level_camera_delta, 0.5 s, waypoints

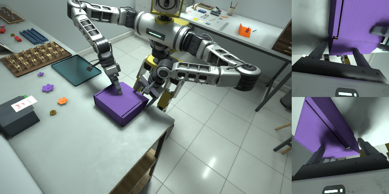R -95 559 584, 31 91 -27, -36 38 85, 106. L 32 567 534, -37 92 9, -68 -34 65, 86. Base. Camera 618, 6 72 69, 100 -9 0

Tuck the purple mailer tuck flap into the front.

R499505501503500502499 L503505503494498482499 B500500500
